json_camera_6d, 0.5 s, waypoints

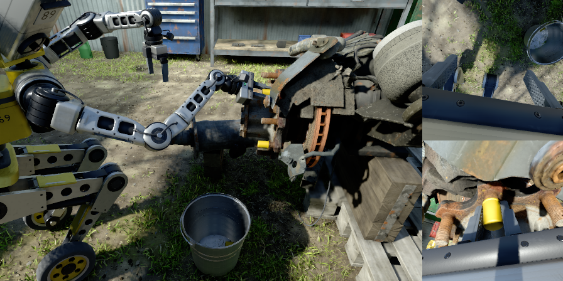R 214 -173 946, 96 17 23, -9 93 -34, 27. L -214 -265 1034, 0 83 56, 62 44 -65, 110. Camera 1096, 0 -83 -56
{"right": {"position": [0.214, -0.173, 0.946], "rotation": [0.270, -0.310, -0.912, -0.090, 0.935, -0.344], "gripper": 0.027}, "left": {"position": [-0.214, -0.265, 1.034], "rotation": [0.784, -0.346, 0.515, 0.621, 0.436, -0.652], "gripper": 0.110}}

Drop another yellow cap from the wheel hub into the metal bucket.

{"right": {"position": [0.158, -0.176, 0.950], "rotation": [0.276, -0.309, -0.910, -0.088, 0.935, -0.344], "gripper": 0.000}, "left": {"position": [-0.214, -0.266, 1.034], "rotation": [0.784, -0.347, 0.515, 0.621, 0.436, -0.652], "gripper": 0.110}}
